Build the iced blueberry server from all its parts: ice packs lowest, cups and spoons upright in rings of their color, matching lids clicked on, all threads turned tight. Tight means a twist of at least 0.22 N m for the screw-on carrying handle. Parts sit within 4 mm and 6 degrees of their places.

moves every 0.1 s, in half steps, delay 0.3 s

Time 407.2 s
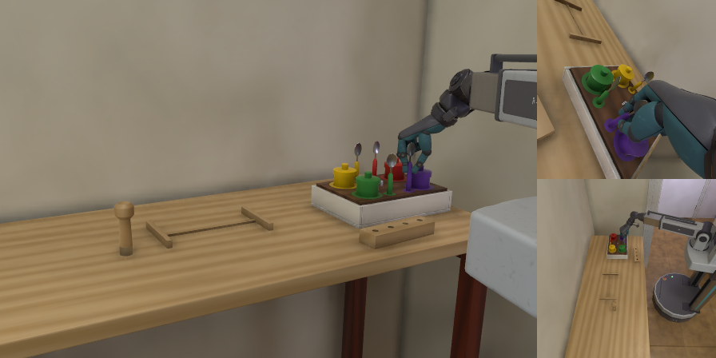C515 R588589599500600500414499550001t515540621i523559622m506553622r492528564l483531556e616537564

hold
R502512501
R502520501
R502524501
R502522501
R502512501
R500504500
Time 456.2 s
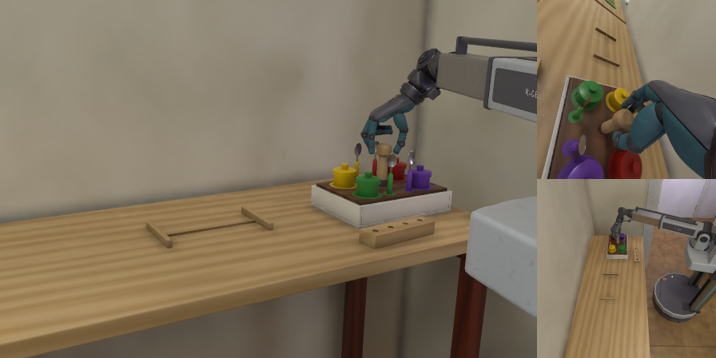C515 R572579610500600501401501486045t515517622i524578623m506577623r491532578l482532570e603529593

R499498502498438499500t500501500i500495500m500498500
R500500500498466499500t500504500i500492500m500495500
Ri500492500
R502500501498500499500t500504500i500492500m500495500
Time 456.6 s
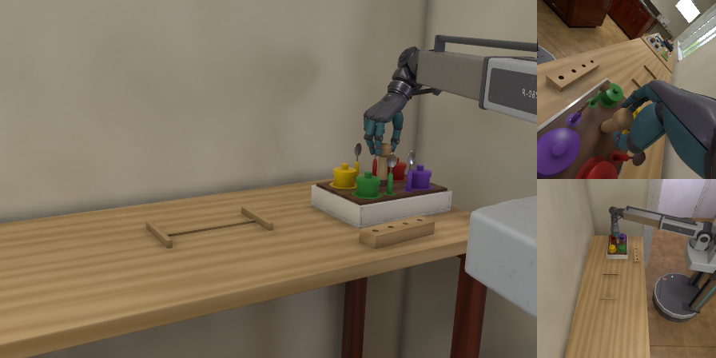C515 R572579610500600501428501431045t515517622i524577623m506577623r491532578l482532570e595528607

Rt500504500i500497499m500495500
R502500501500504500500m500495500
R502500501500506500500t500504500i499498499m500499500
R502500501499516502500t501507499i499491499m500496499
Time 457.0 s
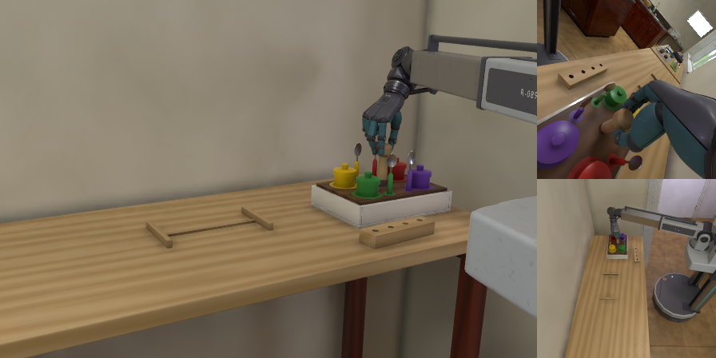C515 R572579610500600500431500428034t515522622i524571623m506571623r491532578l482532570e593528608

R501500503499534502500t503523493i498483497m500488495r500499496l501500497
R502500501500562500500t505536484i497475494m499480491l502499496
R502500501500588500500t506540480i496474492m499479490r500499496
R502498501500598500500t506540480i495473492m499478491r500499496l502499496
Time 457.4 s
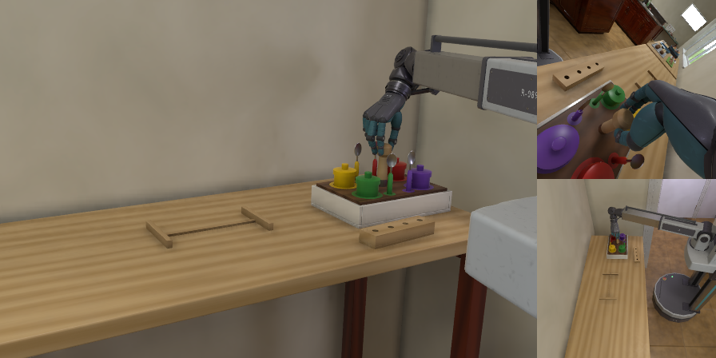C515 R572579610500600500422500438031t514523622i525569623m506569623r491531578l482532570e596529606

R502498501500600500500r500499496l501499496
R502500501502600501500r500499496
R502500501502600501500r500499496l501499496
R502500501502600501500r500499496
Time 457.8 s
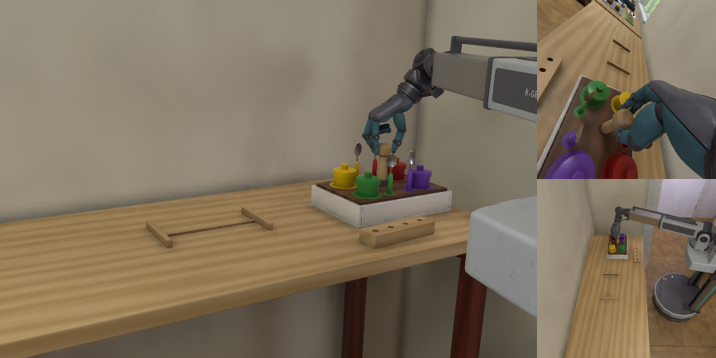C515 R572579610501600499400501503029t514524622i524569623m506568623r491530573l483531564e603529589

R500500500502600501500
R500500500501600498500r500499496l501501498
R500500500501598498500
R500500500501598498500t507540480r500500496
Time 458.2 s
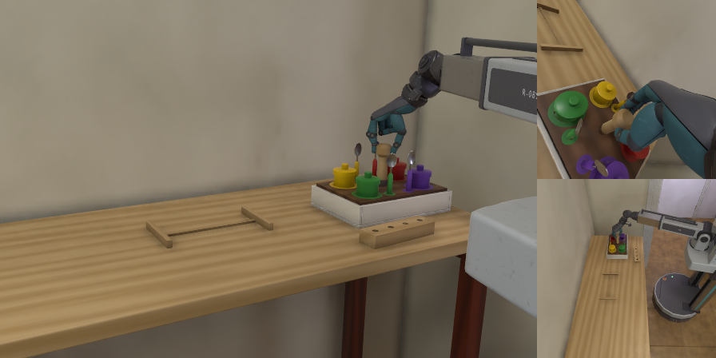C515 R572579610499600499430500571029t514524622i523569623m506568623r492529570l484529560e600529569

R500500500500600500500r500500496l500501499
R500500500500600500500
R499500502499600497500
R500500500499600497500
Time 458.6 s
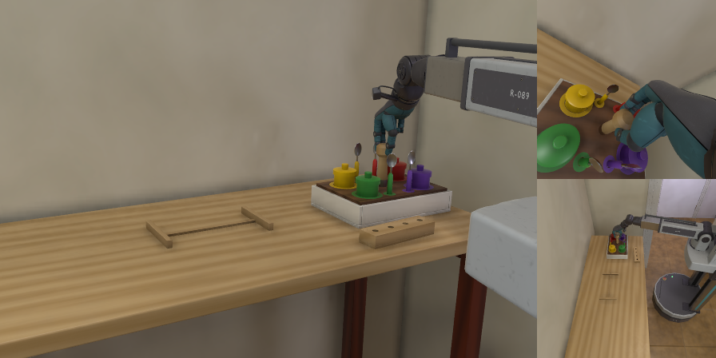C515 R572579610499600500507500600029t513524622i523568623m506568623r492529566l483531558e585529559

R502500501499598497500t512540480r500500497
R503500499498584499500
R504498498498564499500t517540480i497476492m498476489
R501498498497534498500
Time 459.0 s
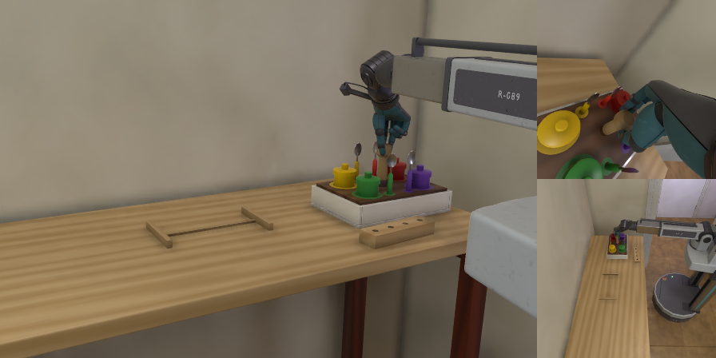C515 R572579611499600501565500576028t506525621i524566623m507569623r492528565l483531557e568529564

R500498500498512499500
Rt515541479
hold
R499498502497504501500
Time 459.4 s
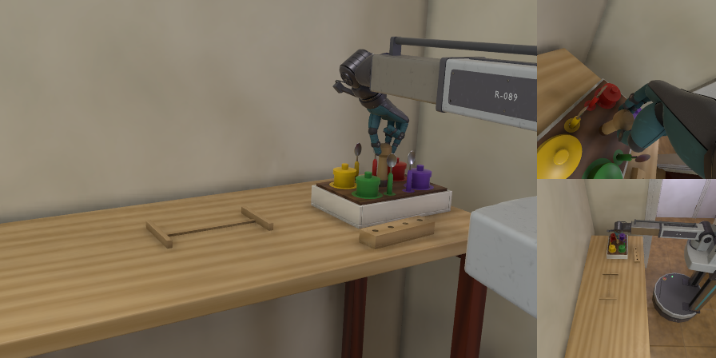C515 R573579610500600501585499553028t510524621i527566623m508569623r492528565l483531557e562529569

R499498502497522501500
R499498502500544500500t515541478i493475492
R499500502500554500500
R499498502499552502500
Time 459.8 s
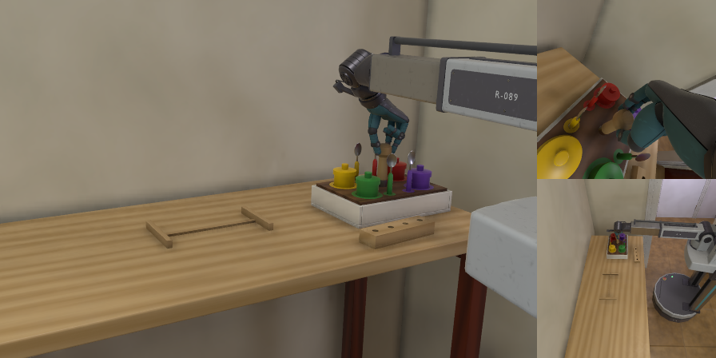C515 R573579610500600500588500547028t511524621i527566623m508569623r492528565l483531557e561529571

R499498502497532501500t516541478
R499498502498512499500
hold
R500498500499502502500t518541478
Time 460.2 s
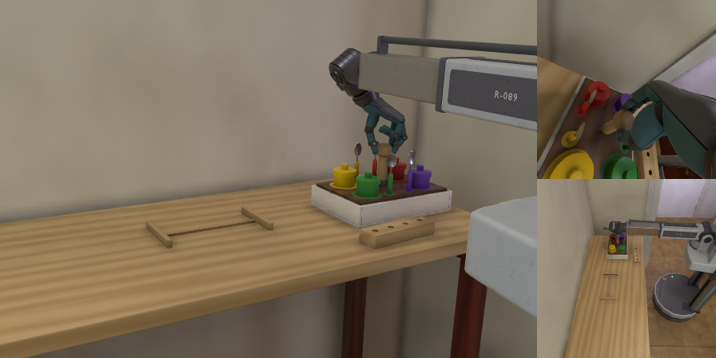C515 R573579610500600500599500516029t510525621i524567623m507569623r492528565l483531557e557529579

hold
R499498502499506502500
R499498502499526502500
R499500502499546502500
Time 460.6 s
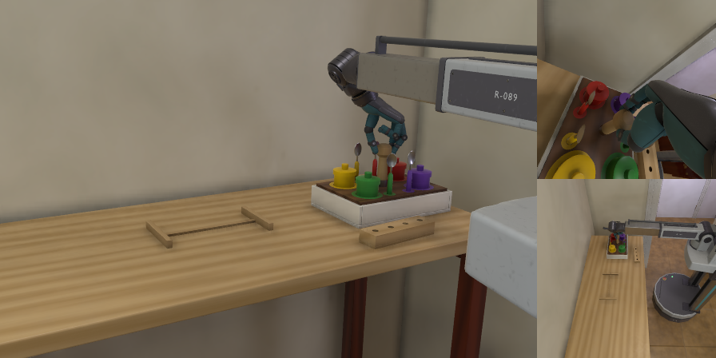C515 R573579610500600500599500515029t511524621i524568623m507569623r492528565l483531557e557529579

R499500502499556502500
R499498502497554501500t519542477
R499498502497536501500
hold
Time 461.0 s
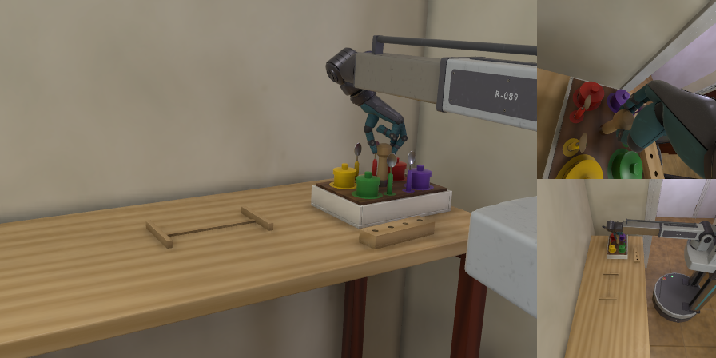C515 R573579610500600501599500488029t511524621i525567623m508569623r492528565l483531557e555529587

Rm497474488
Rt512541478
Rt497519491i498483495m499482492l501500500
Rt495483511i501499500m502498499r500500499l501500500
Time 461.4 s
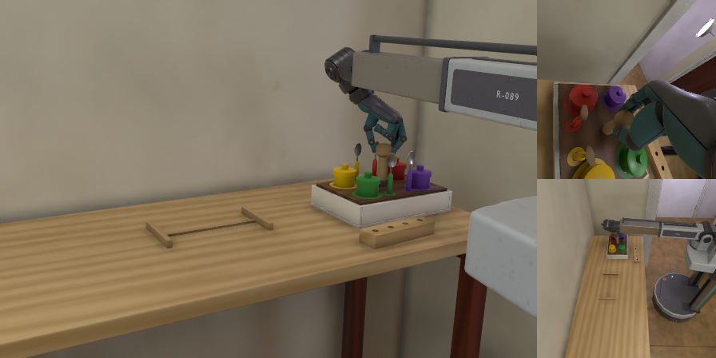C515 R573579611501600500596499474013t532537617i523564623m506568623r492528565l483531557e556529592

R486496496499496502500t495472514i502506501m502506502r500500501l500500501
R488498497500482500500t496474512m501506501r500500501l500500501
R488500497500464500500t495474510i500504500r499500500
R489504496499436502500i500503500m501503500r500500499
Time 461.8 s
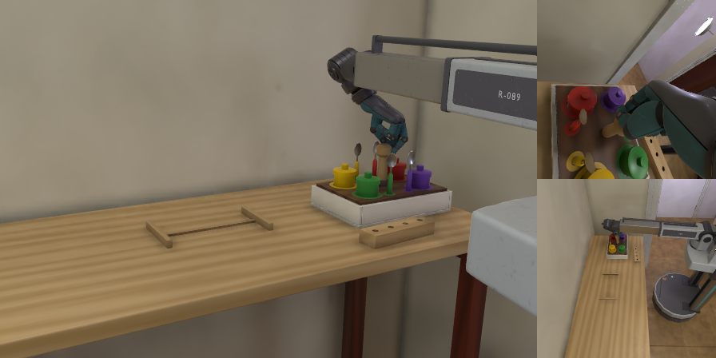C515 R574579611500600500596500473000t532553610i524563623m506567622r492528565l483531556e556528591

R490508497499410502500t493472510i500504500m501504500
R491508495498398499500t491462511i500508500m500507500r500500503l500500503
R491508495498396499500t482452512i500510500m500509500r500501506l500499506
R492510493498396499500t476448510m499506500l500501510
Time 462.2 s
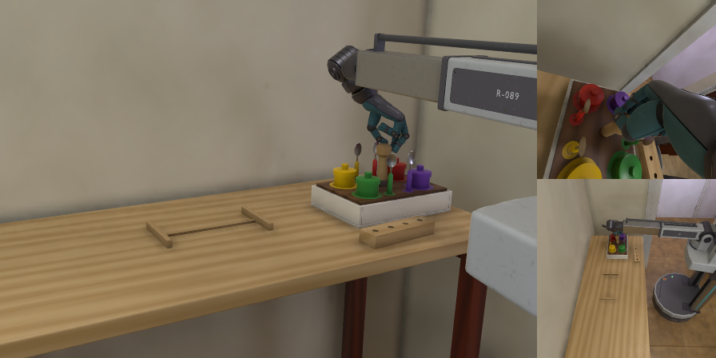C515 R573578611500600501599500517005t534549610i524568623m507572623r492528565l483531557e558528580

R499506497500396500500t479474502m499502500l500500506
R503500499502396501500t495505500m499498500r499501503
R504498500502396501500t502515501m500498500r499501503l500501502
R502498501502396501500t504516500l500501503
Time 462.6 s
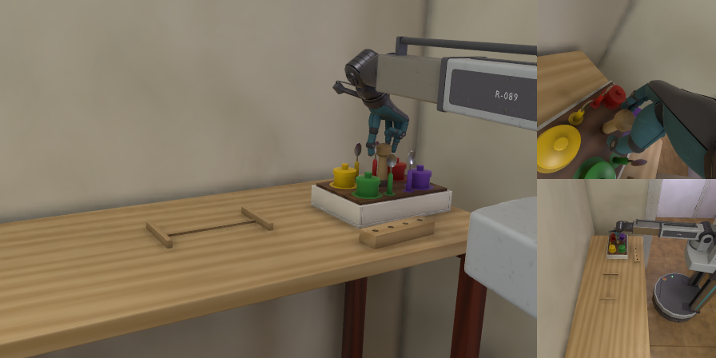C515 R572580610500600499559501581063t513500622i524577623m507579623r492529572l483531565e569529563

R502498501503398502500r500501503
R502498501503398502500r500501503l500501502
R503498502502398501500l500501502
R502500504502398501500l500501502
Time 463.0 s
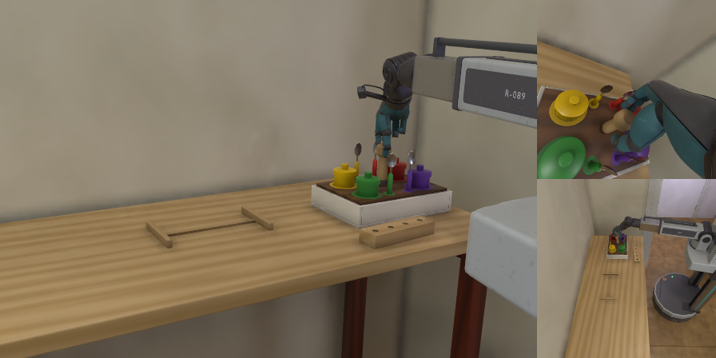C515 R572579610501600499477501597046t515517622i524578623m507578623r491531576l482532567e587529560

R502500504502400501500l500500503
R502498504501416503500l500500502
R501498503501438503500t500501500i500498500m500498500
R501498503501466503500t500504500i500495500m500495500
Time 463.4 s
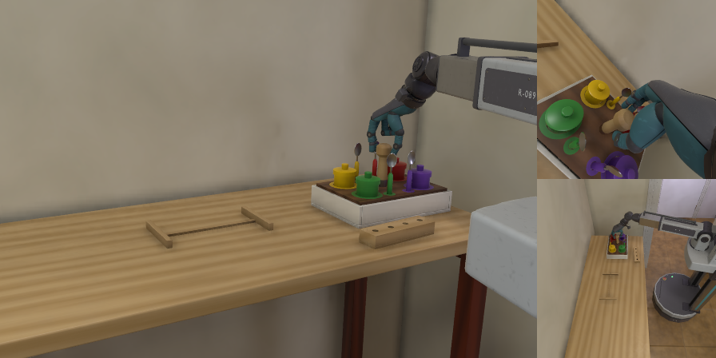C515 R572580610501600500422501563045t515518622i524578623m507578623r491531578l482532569e600529571

R501500503500490500500m500495500
Rt500504500i500494500m500495500
R500500500500502500500t500504500i500494500m500495500
Rt500504500i500494500m500495500
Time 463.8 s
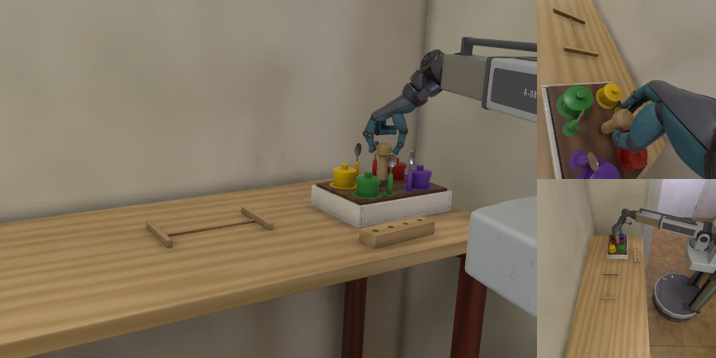C515 R572579610500600500408500538038t515520622i524574623m507574623r491531578l482532570e603529578

R501500503499506502500t500499500i500499500m500497500
R501500503499524502500t501515495i499492498m499492497r500500498l501500499
R502500501500542500500t503531488i498484496m499485494r500499496l501499497
R501500498500550500500t506542479i497477493m499479490l502499496
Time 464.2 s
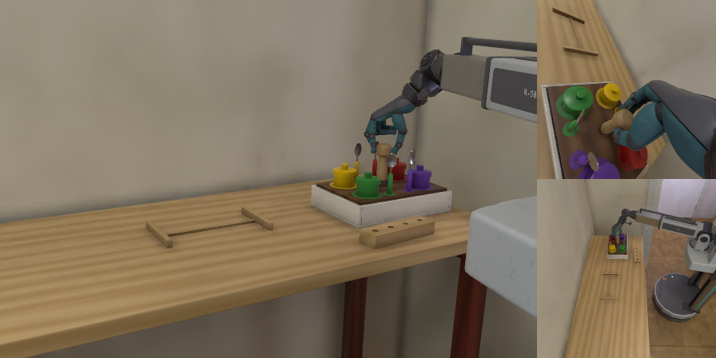C515 R572579610500600500410500543034t515521622i524570623m507570623r491531578l482532570e603529578

R502498501500548500500t508540481r500499496l502499496
R501498503500530500500t511541480i496477493m499478490r500499496l502500496
Rt514540480r500499496l501499496
Rt516540480r500499496l501499496
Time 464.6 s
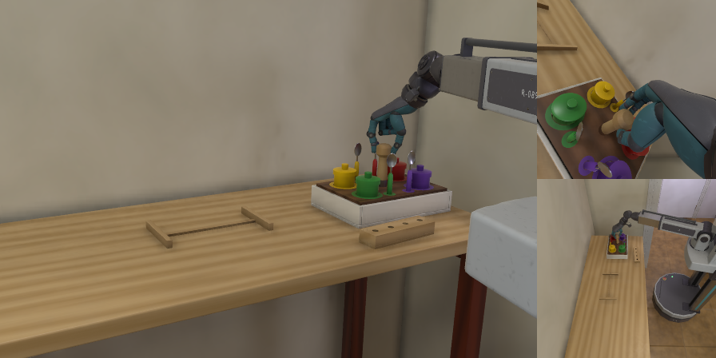C515 R572579610499600500427500568028t508525621i526568623m507569623r492530575l483531566e600529569

Rr500499496l501499496
R501498503501506498500t517541479r500499496
R501498503501526498500i494477493r500499496l500500498
R502498501500546500500t518541479r500499496l500501498
